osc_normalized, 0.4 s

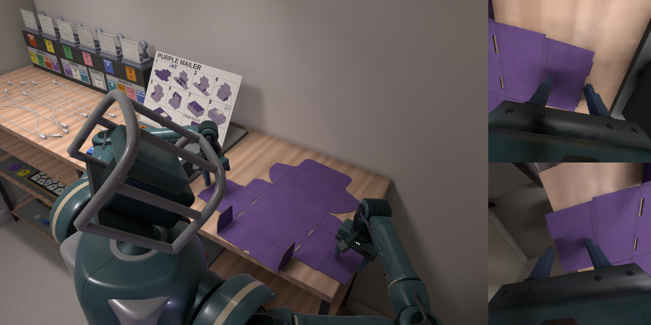R 486 -263 883, 0 11 -99, -1 99 11, 60. L 485 233 877, 0 -11 -99, 0 99 -11, 59. Base. Camera -213 -426 1726, 62 48 -61, 62 -78 2

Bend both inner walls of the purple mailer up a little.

[0.002, 0.002, -0.061, 0.000, 0.000, 0.000, -0.10, 0.002, -0.003, -0.014, 0.000, 0.000, 0.000, -0.08, 0.000, 0.000, 0.000]
